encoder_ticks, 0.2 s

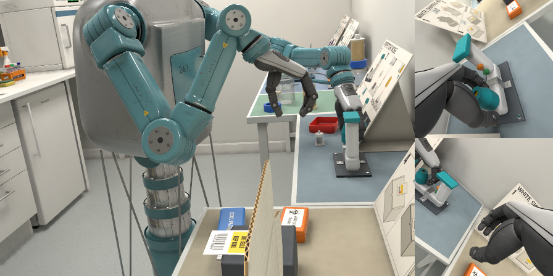R joints 37 20 -15 131 26 -115 23, 456 -193 212, 0 0 -100, 99 17 0, 35, tips 15 22 124, 24 72 125, 6 72 125. L joints 61 28 -63 84 65 -58 -12, 547 79 70, 0 2 -100, -54 84 2, 45, tips 15 -17 124, 24 -77 125, 6 -77 125. Torso joints 316. Base. Camera 670 -1121 450, -39 87 -29, 92 38 -11
2469,2280,1875,3540,2343,744,2306,35,15,22,124,24,72,125,6,72,125,2746,2366,1327,3001,2785,1384,1916,45,15,-17,124,24,-77,125,6,-77,125,316,0,0,2048

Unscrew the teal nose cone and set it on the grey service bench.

2469,2281,1876,3539,2343,745,2305,36,15,21,124,24,72,125,6,72,125,2791,2310,1335,2829,3020,1300,1477,38,15,-22,124,24,-72,125,6,-72,125,316,0,0,2048
